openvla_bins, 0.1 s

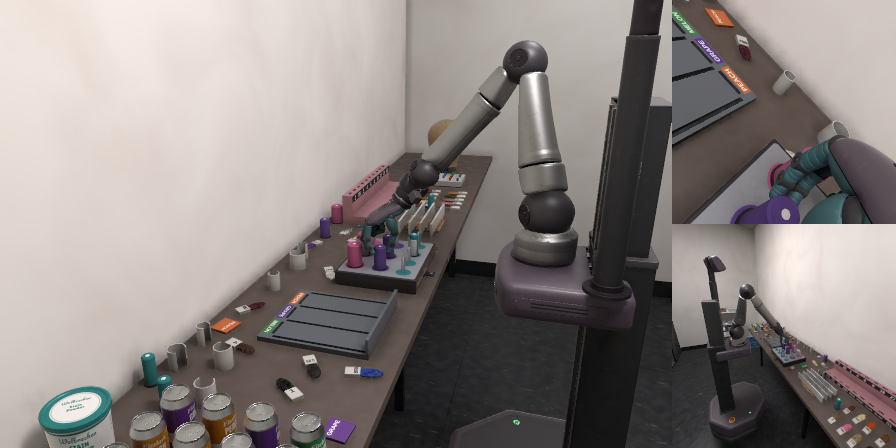R 118 68 1462, 2 95 31, -100 -1 8, 25, tips 14 25 124, 23 66 125, 6 65 125, -10 42 56, -22 41 51. Base. Camera 642, -3 -94 -33

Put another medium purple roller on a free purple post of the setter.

128 128 128 128 128 128 66 128 124 128 128 130 128 128 130 128 128 128 128 128 128 128 128 128 128
